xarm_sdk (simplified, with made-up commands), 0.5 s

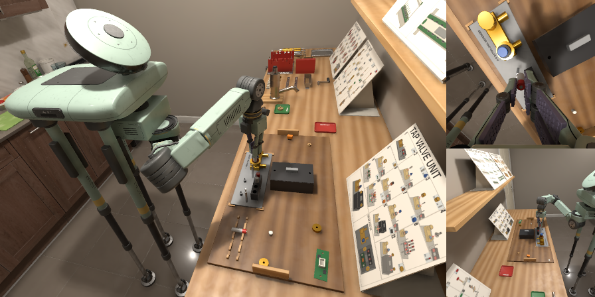R 576 19 159, 0 1 -100, 87 -49 0, 12. Base. Camera 723 -694 727, -28 75 -60, 96 26 -12
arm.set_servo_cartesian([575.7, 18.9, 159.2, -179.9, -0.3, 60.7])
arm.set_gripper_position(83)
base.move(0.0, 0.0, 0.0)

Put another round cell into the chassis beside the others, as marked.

arm.set_servo_cartesian([589.6, -62.3, 120.4, -179.9, 0.0, 60.7])
arm.set_gripper_position(63)
base.move(0.0, -0.1, 0.0)
